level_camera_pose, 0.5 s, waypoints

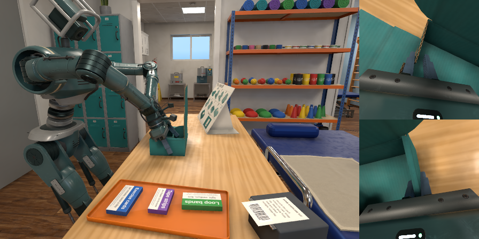R -45 361 860, 41 91 -4, -8 0 -100, 9. L -22 355 1078, 64 76 11, 15 1 -99, 20. Base. Camera 386, 0 25 97, 100 1 0
R489590465541591496492500400009 L495589519564576511515501401020 B500500500

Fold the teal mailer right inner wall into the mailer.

R489591465541591497492501400006 L495574525564577510515500401020
